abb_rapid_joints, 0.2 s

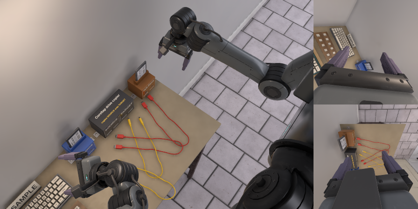R joints 17 -5 -7 88 11 -101 77, 536 -163 1172, 6 9 -99, -98 -18 -7, 94. L joints 29 69 -73 116 27 -65 -64, 502 405 1237, 75 38 -55, 66 -56 50, 94. Torso joints 786. Base. Camera 148 453 2144, 29 -38 -88, -78 -62 2
T_ROB_R: MoveAbsJ [17.2,-4.7,-7.2,87.6,11.4,-101.4,76.8], vmax, fine, tool0;
T_ROB_R: g_MoveTo 94.0;
T_ROB_L: MoveAbsJ [28.5,69.3,-73.3,116.0,26.9,-65.1,-64.0], vmax, fine, tool0;
T_ROB_L: g_MoveTo 94.0;
Set_torso [786.0];
Set_base [0.0,0.0,0.0];

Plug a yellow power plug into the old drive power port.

T_ROB_R: MoveAbsJ [17.2,-4.7,-7.2,87.6,11.4,-101.3,76.8], vmax, fine, tool0;
T_ROB_L: MoveAbsJ [29.2,72.7,-77.5,117.9,26.9,-63.3,-74.6], vmax, fine, tool0;
